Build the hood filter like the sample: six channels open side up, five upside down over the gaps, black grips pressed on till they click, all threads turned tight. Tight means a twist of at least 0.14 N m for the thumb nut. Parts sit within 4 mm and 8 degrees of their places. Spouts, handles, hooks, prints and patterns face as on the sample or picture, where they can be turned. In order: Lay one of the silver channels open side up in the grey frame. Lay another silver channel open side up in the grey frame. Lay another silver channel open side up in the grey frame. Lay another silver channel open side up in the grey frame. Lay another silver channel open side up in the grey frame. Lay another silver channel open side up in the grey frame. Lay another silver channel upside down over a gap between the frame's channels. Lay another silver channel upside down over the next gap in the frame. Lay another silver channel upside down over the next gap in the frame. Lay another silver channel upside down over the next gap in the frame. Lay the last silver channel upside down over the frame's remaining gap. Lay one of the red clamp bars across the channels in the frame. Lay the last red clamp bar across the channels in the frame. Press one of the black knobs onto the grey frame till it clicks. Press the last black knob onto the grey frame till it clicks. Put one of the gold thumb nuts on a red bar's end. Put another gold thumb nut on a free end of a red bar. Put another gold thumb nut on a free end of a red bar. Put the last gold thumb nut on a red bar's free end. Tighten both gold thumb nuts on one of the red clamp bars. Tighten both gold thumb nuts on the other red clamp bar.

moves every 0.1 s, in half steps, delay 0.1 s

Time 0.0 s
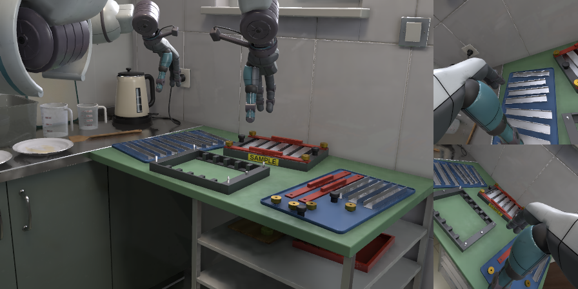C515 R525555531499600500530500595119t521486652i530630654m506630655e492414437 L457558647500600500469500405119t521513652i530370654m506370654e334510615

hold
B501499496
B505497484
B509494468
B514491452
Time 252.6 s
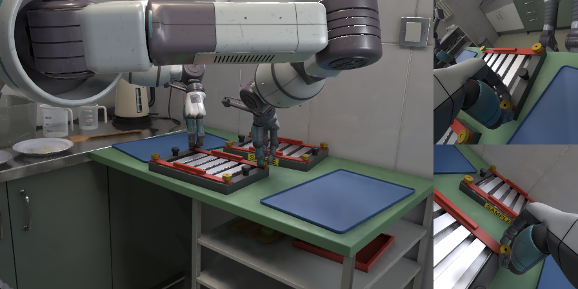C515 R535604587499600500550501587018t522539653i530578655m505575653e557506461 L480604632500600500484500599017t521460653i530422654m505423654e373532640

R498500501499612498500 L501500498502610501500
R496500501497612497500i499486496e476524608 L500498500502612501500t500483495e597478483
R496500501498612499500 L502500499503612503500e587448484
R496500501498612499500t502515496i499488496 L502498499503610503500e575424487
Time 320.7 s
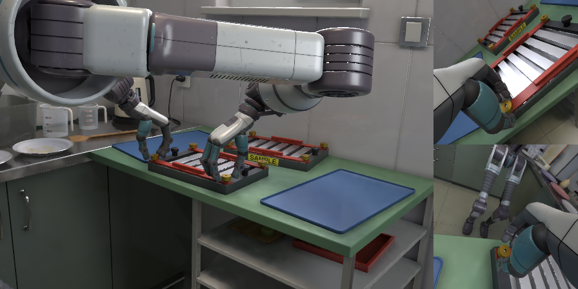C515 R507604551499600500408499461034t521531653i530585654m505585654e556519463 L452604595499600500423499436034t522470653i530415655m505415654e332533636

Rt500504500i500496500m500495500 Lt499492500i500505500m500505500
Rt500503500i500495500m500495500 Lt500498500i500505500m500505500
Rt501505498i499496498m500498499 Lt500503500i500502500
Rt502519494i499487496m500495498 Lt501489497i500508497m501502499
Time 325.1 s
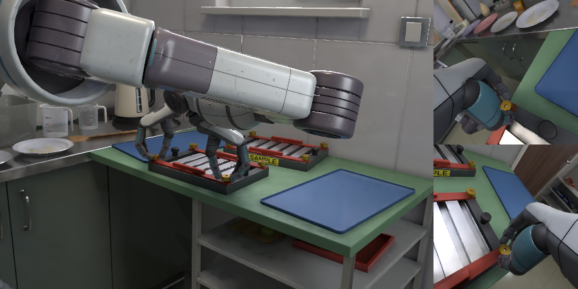C515 R507604551499600501600501496022t522537653i531580655m506577653e553538465 L452604596499600500597501524021t521464653i530420655m505423654e385517640

R501500498500460500500t500492500m500507501e512460468 L500500500500394500500m500493501
R499500498498420501500t500495501i499503500m500505501 L498500501499388498500t500504500i500497500m500495501
R501498498500396500500t500499500m500503500 L498500501499388498500t500501500e394510507
R503498495502392499500 L498498499499388498500
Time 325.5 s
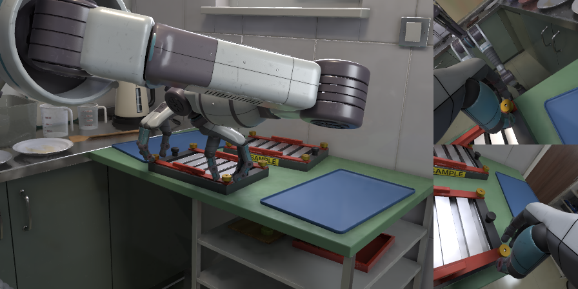C515 R507604551499600499598501522036t522529653i530587655m506584654e555532459 L453604596499600501563500577035t521470653i530414655m505416654e373519642

R503498497502392501500m500501500 L498498501498388499500m501499500e381500498
R501500498501392502500 L496500501497388497500
R502496501503398503500 L499500502499396496500e385494489
R502498499503406503500 L498500501499404496500
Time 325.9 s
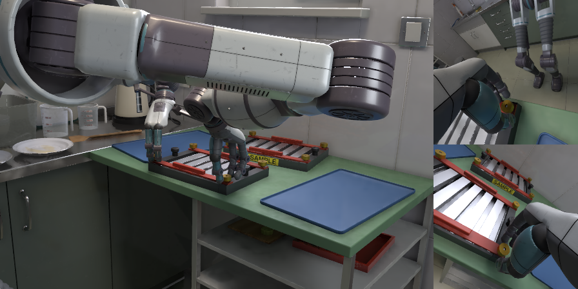C515 R507604550501600498557501582035t522530653i530586655m506585654e556522436 L452604596498600501491499600035t521470653i530414655m506415654e351519641

R504498499503416503500 L499498498499414496500e413486485
R504500501503426503500 L499498498497424497500
R503500503501436504500e502450499 L499498498499434496500
R502500501501440502500 L498502501499438498500
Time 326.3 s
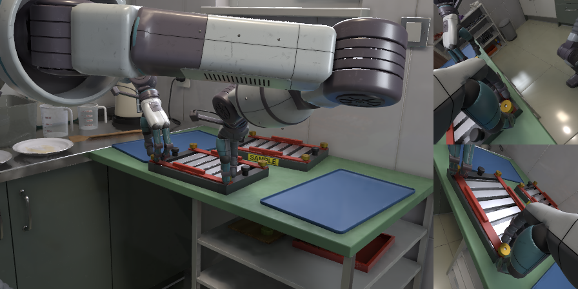C515 R507604550501600500501500600035t522530653i530586655m506586654e555514425 L452604595498600500436499577035t521470653i530414655m506414654e334517639

R503498503501442502500 L500500500499440498500
R502500501501444502500 L499500498499442498500
R503498503501446502500 L499498496499444498500e470514488
R502500501500446500500e504510522 L499500496499446498500e467538484
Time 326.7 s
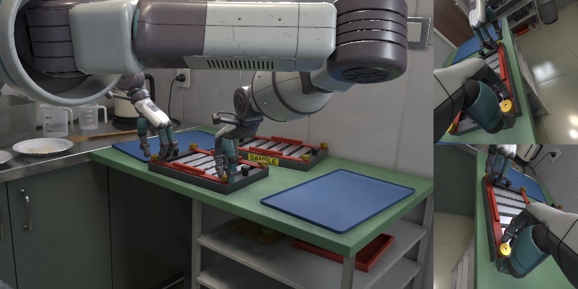C515 R508604550500600500461500592035t522530653i530586655m506586654e556505429 L452604595498600500410499544035t521470653i530414655m506414654e326516636

R501500502498444501500e503544518 L499500498502442499500
R499502502498438501500e502572516 L500502500502436499500
R499500502499434502500 L502498499501434498500
R501502502499432502500 L502500499501430498500
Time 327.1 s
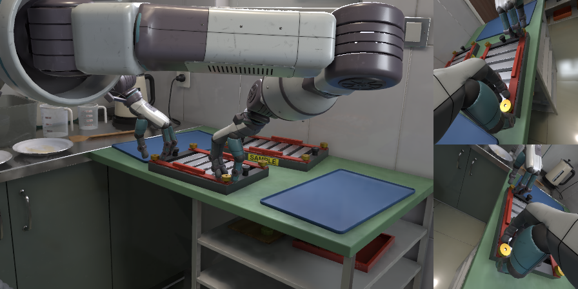C515 R508603551501600500429500570035t522530653i530586655m506586654e557512432 L452604595498600499400498505035t521470653i530414655m506414654e322523634

R501500502500424500500 L502498499502422499500
R499500502500416500500e504516580 L502500499502414499500
R499502502498406501500 L502498499502434499500
R501502504498398499500e498502613 L502498499502468499500
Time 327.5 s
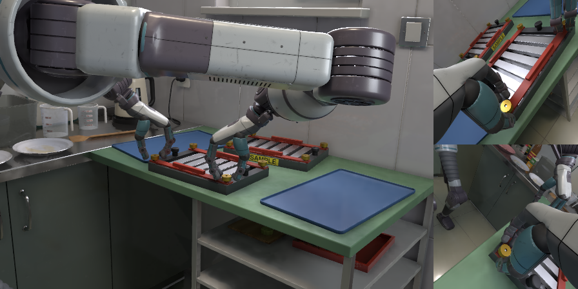C515 R508603551500600501403499525035t522530653i530586655m506586654e557518443 L452604595499600499411499454035t521470653i530414655m506414654e326530635

R499502502498422499500
R499498502498462499500 L498500501502500499500
R499500498
hold
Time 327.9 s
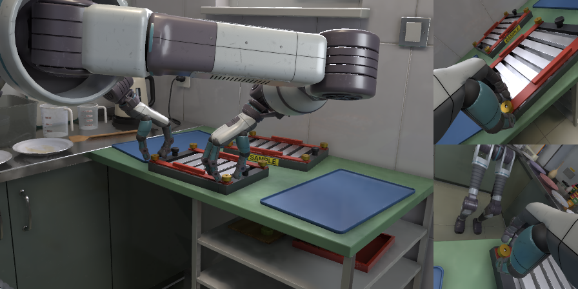C515 R507604551499600501403499474035t522530653i530586655m506586654e557519458 L452604595500600499419500441035t521470653i530414655m506414654e330533635

hold
hold
R499500504i500498500 L501502502i500502500
R499500504t499503500i500495500m500496500 L501502502t500496500i500505500m500504500
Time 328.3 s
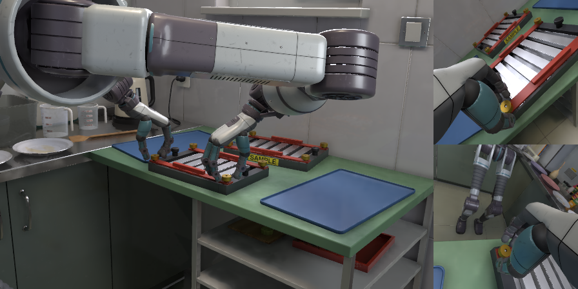C515 R508604551499600500403499474035t522530653i530586655m506586654e557519459 L452604595500600500419500441035t521470653i530414655m506414654e330533635

Rt499507500i500494500m500495500 Lt500492500i500506500m500507500
Rt500510500i500494500m500495500 Lt500490500i500506500m500505500
Rt500503500i500494500m500495500 Lt500496500i500506500m500505500
Rt500503500i500499499m500495500 Lt500501500i500502500m499500500
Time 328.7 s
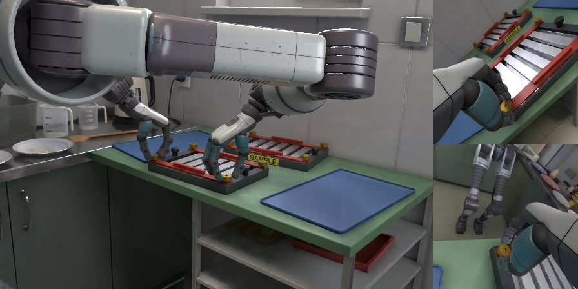C515 R508604552499600500403499474024t521537653i530580655m506581654e557519459 L452604595500600500419500442023t521464653i530420655m506420654e330533635

Rt500505498i500494498m500499499 Lt501488496i500509497m500504498
R500502500500506500500t502519495i499486496m500496498 L500502500501506502500t503475492i499517494m500507497
R500500500500540500500t503530489i499478492m500493496 L500502500501538502500t504469489i499520492m501509496
R501500498500576500500t504532487i499476491m500492496e504494426 L500500500500570500500i499520492
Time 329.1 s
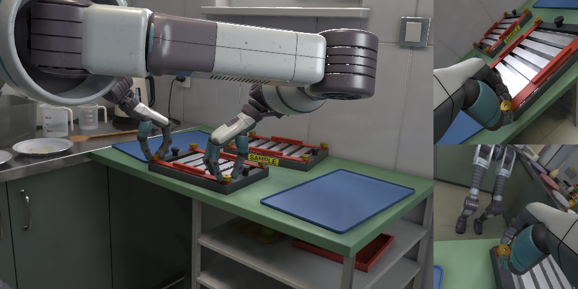C515 R507604552499600500403499476020t521538653i530579655m506577653e557519459 L452604595500600500418500443019t521462652i530422655m506423653e330533635

R501500498500590500500t505532488i499476491m500493498 L498500501500582500500t504470489i499521492m500508497
R499498498502586499500t507529489i499477492m501494498 L498500501498578501500e470456498
R500498500502578499500t507527491i499479493 L501500502498574499500t503473490i499520493m500507498
R500500500502574499500t508525492i499481494m501495499e496482433 L501500504498568499500t503474491i500519494
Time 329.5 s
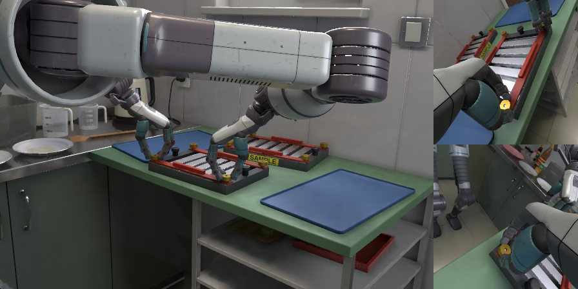C515 R508604551500600499404500529016t518540652i531578654m506575653e557518444 L452605595498600501401499489017t521461652i530423654m505424653e322526634

R500500500502570501500t507522493i498483494m500496498 L501500502498564501500t502476491i500518494m501505498e515468508
R499500498502568501500t507519494i498485495m500497499 L501498502498552501500t502478492i500517494m501505498
R499500498502564499500t506517495i498487496m500498499 L502500501498530501500t501480494i499515495
R499500498502562499500t506516496i499487496m500499500e493500460 L502500499t500481494m501504499
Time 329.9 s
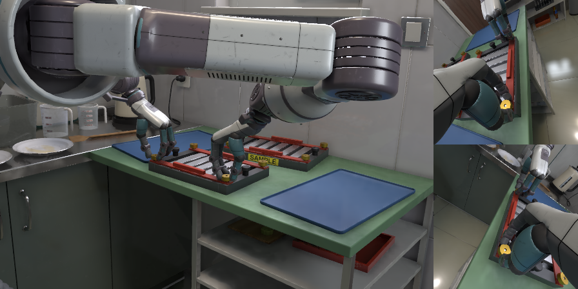C515 R508604551499600499430500572017t519539652i530578655m506575653e556514432 L452604596499600501405499532016t523461652i531423655m505425653e323520635

R498500499502556499500t506515496i499487496e491526461 Lt499482494i499514495m501503499
R499500498502538499500 Lt499482495
R500500500 Lt499483495i499513496
hold
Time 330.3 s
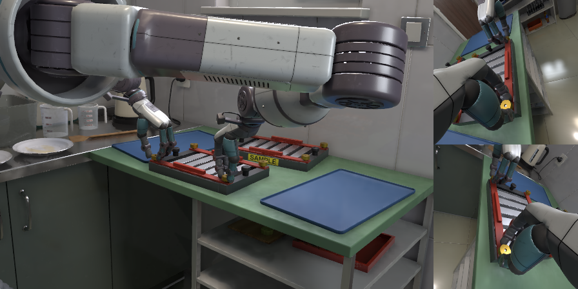C515 R507604551499600500461500592018t521538653i530578655m506575653e555517425 L452604596499600500407499536017t523461653i531423654m506425653e324520635

Lt498483495
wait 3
L499500498t498484495i499512496
hold
Lt498485495
hold
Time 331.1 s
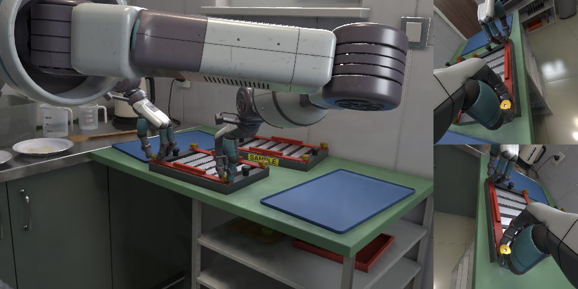C515 R508604551500600500462500592018t521538653i530578655m506575653e555517425 L452604595499600500407499536017t522461653i530423655m506424653e324519635

Lt498484495
hold
R500500500500514500500e496520493 L500500500500514500500t498482494i499514495m501504498
R500502500500538500500e490548480 L502500501500538500500
R499502498500556500500t504514497i499489497e486566473 L502498501500556500500
R502502499500566500500t505514496m500498499 L504498501500566500500t498481494m500505498e541512511
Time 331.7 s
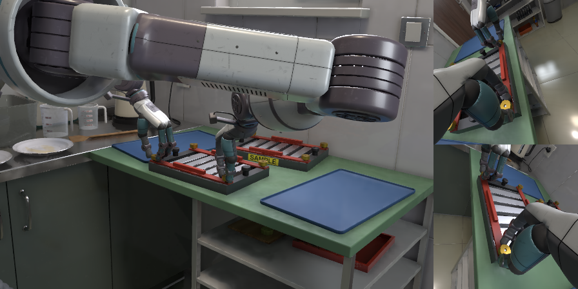C515 R508604551499600500477500597018t521539653i530578655m506575653e554521423 L452604595499600500414499550017t522461653i529423654m506424653e325519636

R502502499500572500500t505516495i499488496 L502498501500574500500t498479493i500515495
R500500500499580498500 L502500501498580501500m500506498
R500500500501568498500t505515496 L502498501499568502500
R501500502501540498500t505516495i499487496m500496498 L502498501499538502500i500513496
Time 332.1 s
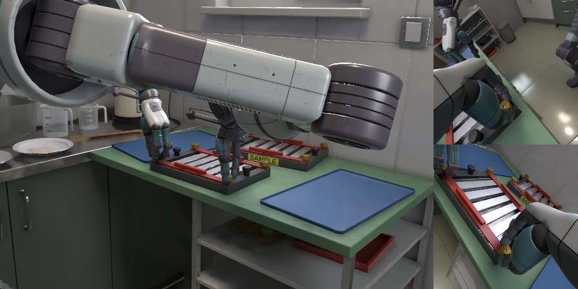C515 R507604551499600500527501596018t521539653i530577655m506576653e553531422 L452604596500600500449500586016t523461652i530425654m505424653e334522638

Rt506518495 L502498499501514502500t496481494i499511497
Rt507519495i499487496m501495498 Lt496482494i499508498m501508497
Rt507519494
R500500500 Lt496484495i500506498m501507497
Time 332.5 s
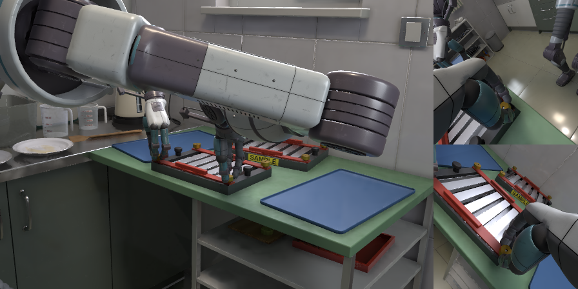C515 R508604551500600500537500593018t520539653i530577655m506576653e553534424 L453604596499600500458500591015t522461653i530428654m505423654e339523639

R500500500500506500500 Lt496486496i500504498
R502500499500538500500 Lt495487496
R502500499500576500500e501538564 Lt495488496i500503498m501506497
R502500499500570500500 Lm501507497
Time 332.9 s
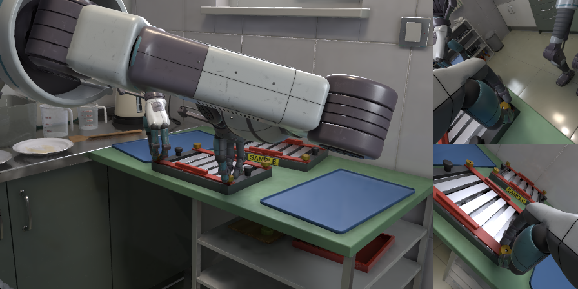C515 R508604551499600500551500586018t519539652i530577655m506577653e553536426 L453604596499600500458500591015t522461653i530428653m505422654e339523639

R500500500499536498500 Lt497486496i500504499m501508497
Rm500492496 Lt498484495i500506499m501511496
R501500498t505519494 Lt499482494i500507498m501512495
Li499508498m501514495
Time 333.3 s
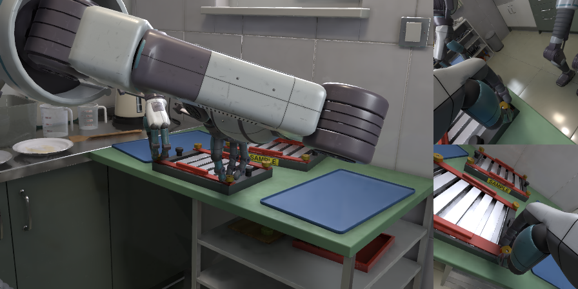C515 R508604551499600501570500572017t522540652i530575654m506578653e553540434 L453604596499600500458500591014t520459652i530429653m506420654e339523639

Rt505520494i499488496m501491497 Lt498483495i499505498m501513495
Rt503511497i499493498m501495498 Lt499491497i500502499m501507497
Rt500501500i500499500m500499500 L498500501t500499500i501500500m500501500
Rt500499500i500501500m500501500 Lt500501500i500499500m500499500
Ri500501500 Li500499500
Rt501500500i500501500m500501500 Lt500501500i500499500m500499500
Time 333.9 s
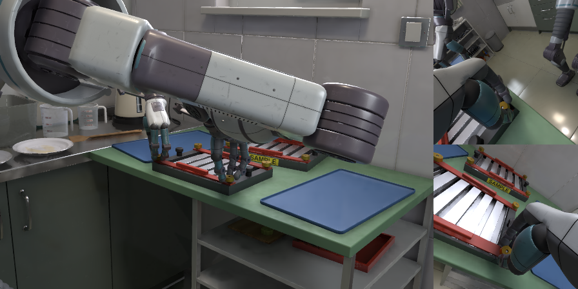C515 R508603551500600500570500572020t521537653i530576655m506579654e553540434 L453604596499600500458500591016t521461653i530429653m505419655e339523639

Rt501500500i500501500m500501500 Lt500501500i500498500
R500496500t501496500i500504500m500505500 Lt500505499i500495500m500496499
R500486500t500493500i499509499m500507500 L500500500500498500500t500508500i500489501m501494499
R500474500t499493500i499509499 Li500489501m501493499
R500468500t499496500i499505500m500502501 Lt501505501m500498500
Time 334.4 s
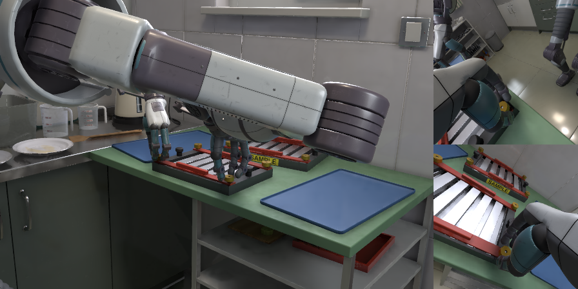C515 R508602551500600500570500572031t522533653i530583654m506585654e553540434 L453604596499600500457500590028t520466652i530421654m506414654e339523639

R500472500 Li499496501m500501501
Lm500503501
R500496500 Lm500502500
hold
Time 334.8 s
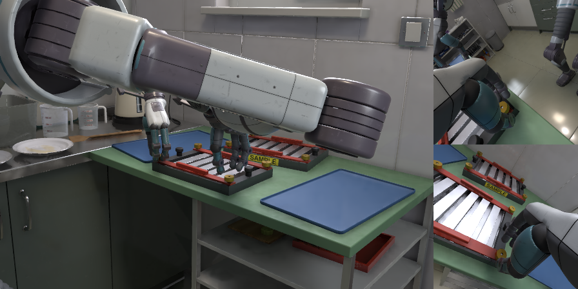C515 R508597551500600500570500572036t521530653i529586655m506585654e553538434 L453604596499600500457500590035t521470653i530415655m506414655e339523639

hold
L509500504
L518500505500494500500
L518500503500464500500
L506500500500432500500
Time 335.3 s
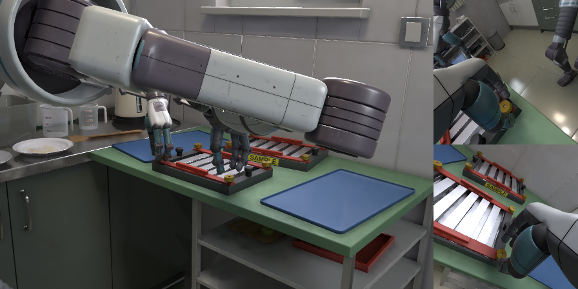C515 R508597551500600500570500572036t521530653i529586655m506585654e553538434 L455604596499600500454500589035t521470653i530415655m506414654e340523639

L498498499502420499500
L496498499501424498500
L498498499499430498500
L499500498499432498500e456514485
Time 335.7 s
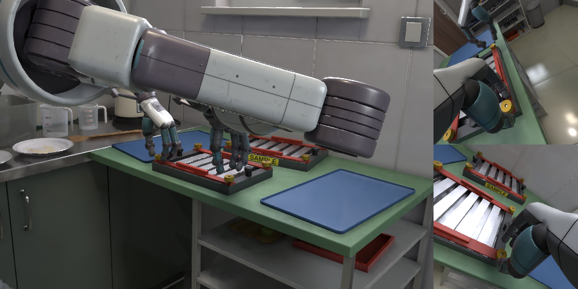C515 R508597551500600500570500572036t521530653i529586655m506585654e553538434 L455604596498600500416498554035t521470653i529415655m506414654e331522637

L501500498501434498500e462534484
L499500498501438498500e468548482
L498500501501460498500
hold
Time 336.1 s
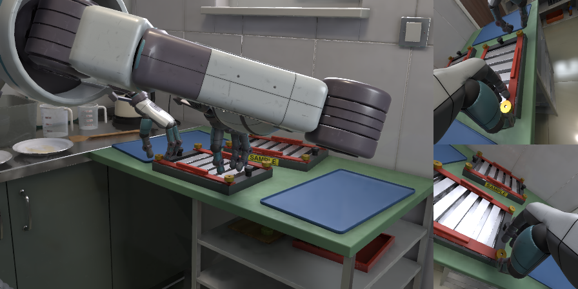C515 R508597551500600500570500572036t521530653i529586655m506585654e553538434 L455604596499600500401499513035t521470653i529415655m506414654e324527634

hold
L500500500500500500500
L500500500i500501500
Lt500497500i500505500m500503500
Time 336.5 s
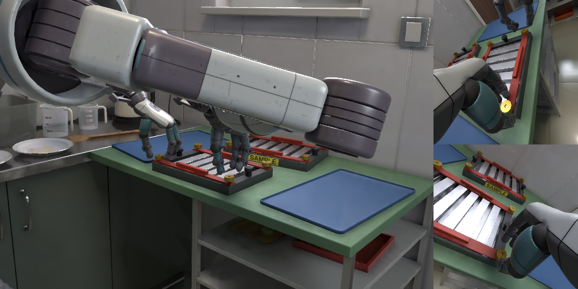C515 R508597551500600500570500572036t521530653i529586655m506585654e553538434 L455604596499600500401499511035t521470653i529415655m506414654e323529634

Lt500493500i500506500m500507500
Lt500491500i500506500m500506500
Lt500496500i500506500m500505500
Lt500501500i500502500m500501500
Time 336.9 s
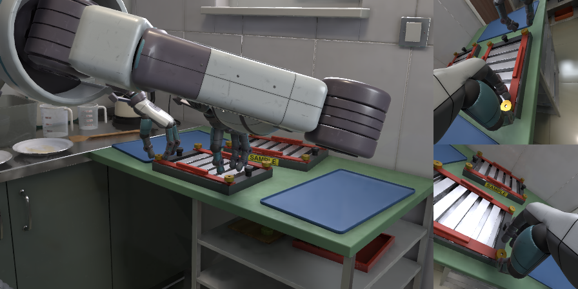C515 R508597551500600500570500572036t521530653i529586655m506585654e553538434 L455604596499600500401499511023t521464653i529420655m506420654e323529634

Lt501487497i500510497m500504499
L500500500t503475492i500517494m500507497
Lt502480494i500513496m500505498
L500500500500518500500t502486496i500510497m500503499
L500500500500542500500t502485496i499512496
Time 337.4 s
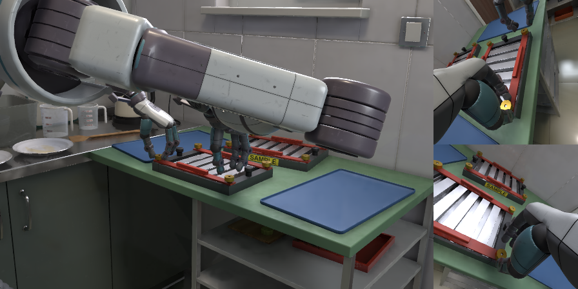C515 R508597551500600500570500572036t521530653i529586655m506585654e553538434 L455604596499600500401499511017t521461653i530423655m506424653e323529634

L501500502500560500500t502483495i499514496m501504499
L501498502500568500500t501482495
L502498501498562501500t500480494i500516495m501504499
L502498499498538501500t498480493i500517494
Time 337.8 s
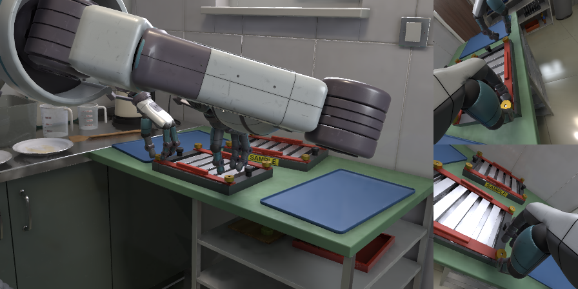C515 R508597551500600500570500572036t521530653i529586655m506585654e553538434 L455604596500600501411499545017t525461653i530422655m506425653e325527635

Lt496482494i499515495
Lt495485495i499513496
Lt494486495i499512496m500503498
Lt495488496i499510497m500503499
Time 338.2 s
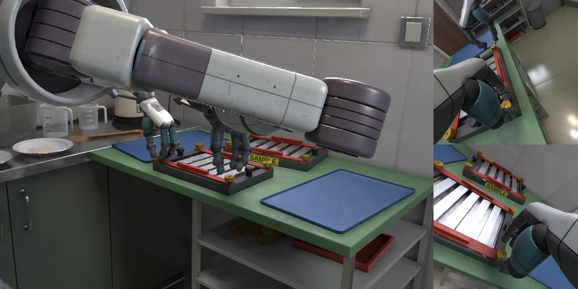C515 R508597551500600500570500572036t521530653i529586655m506585654e553538434 L455604596500600500419500559015t526460653i530423655m506425654e328527636

R500490500 Lt498494499i499505499m500501500
R500474500 L500500500t501500500i499500500m501500500
R502456499500498500500e506474500 Li500499500m501500500
R505444496500494500500e507464490 Lt500500499m500499500
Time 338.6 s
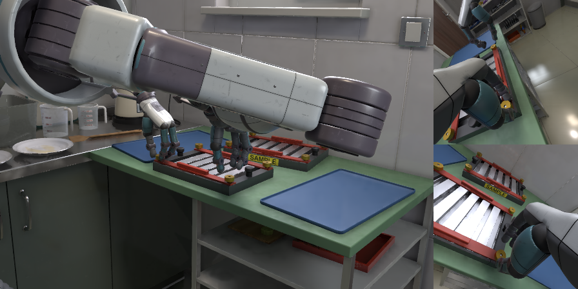C515 R508595551500600500570500572036t521530653i529586655m506585654e554537434 L455604596499600500419500559018t526461653i530423655m505424654e328527636

R510438493500488500500e506458476 Lt499500500i501499500
R514434490500482500500e504456462 Lt499502500i500498500m500498500
R518438489500476500500 L500486500t498506500i500493499m500494499
R521444488500472500500 L498466501t496509500i500492499m501491500
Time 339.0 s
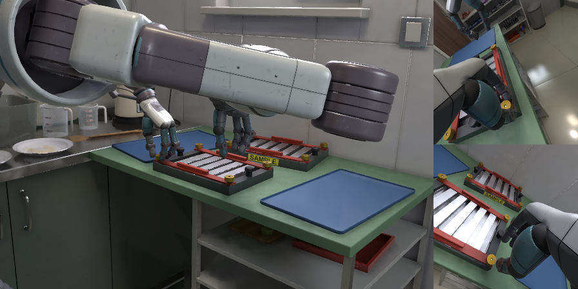C515 R510584550500600500564500577035t521530653i529586655m506585654e555529430 L455604596499600500419500559021t526463653i530421655m505422654e328528636

R523462485501468502500 L497440503500496500500t496506500i500495500
R523480485501468502500 L492422508500490500500m500497501e479464498
R525494485500470500500 L485414519500480500500
R525498485500470500500 L476420527500468500500t499500500
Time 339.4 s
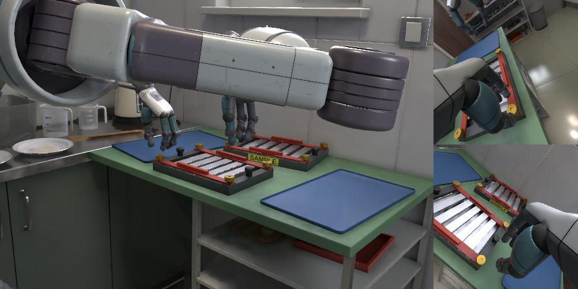C515 R514575547500600500547500589035t521530653i529586655m506585654e553523419 L455594597500600500418500557036t523470653i530414655m506414654e326524636

R523500485501470502500 L470446533501462502500
R521500486501470502500 L470472535500460500500
R521502486500470500500 L470494535500460500500
R521500488500472500500 L473500537500460500500
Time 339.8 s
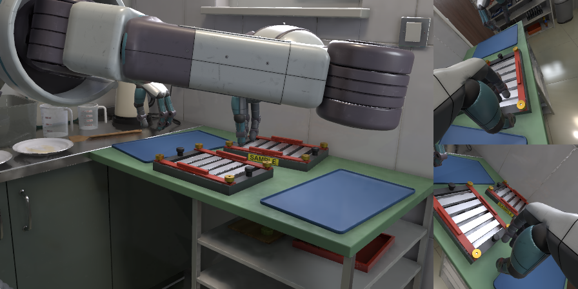C515 R519575544500600500527500596035t521530653i529586655m506585654e551520409 L449582603499600500406499535035t522470653i530414655m506414655e315518632

R520500488500476500500 L476500532500466500500
R516500489500482500500 L480500524500474500500
R509500493500488500500 L487500514500484500500
hold
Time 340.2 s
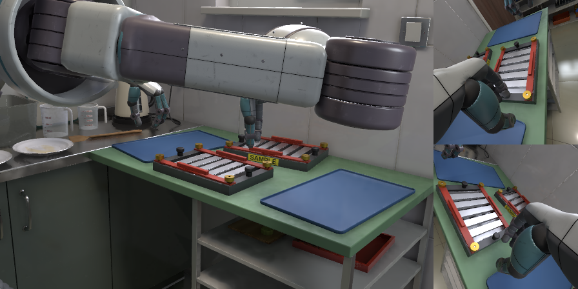C515 R522575542500600500510500600035t521530653i529586655m506585654e549519404 L444582609499600499401500512035t522470653i530414655m506414655e307517628

hold
hold
hold
R500500500
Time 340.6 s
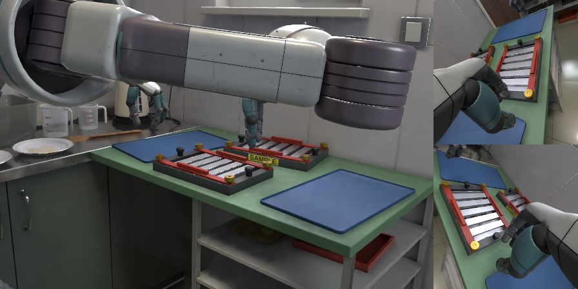C515 R523575542500600500507500600035t521530653i529586655m506585654e549519404 L444582610499600499400499509035t522470653i530414655m506414655e306516628

hold
hold
hold
hold
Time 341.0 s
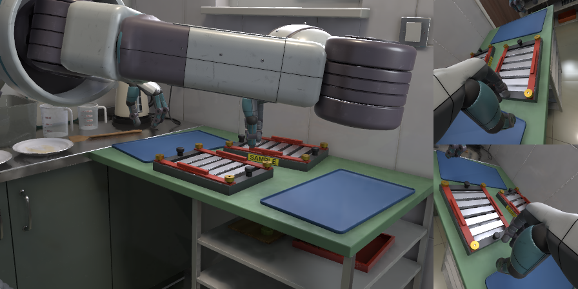C515 R523575542500600500508500600035t521530653i529586655m506585654e549519404 L444582610499600499400499509035t522470653i530414655m506414655e306516628

hold
hold
hold
hold
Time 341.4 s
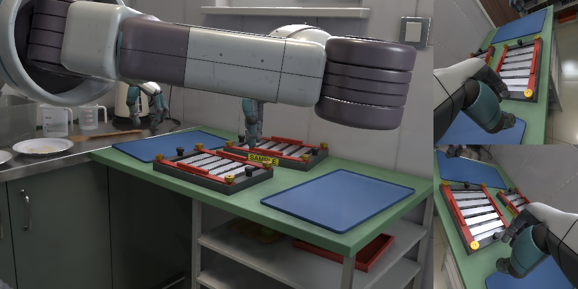C515 R523575542500600500508500600035t521530653i529586655m506585654e549519404 L444582610499600499400499509035t522470653i530414655m506414655e306516628

done
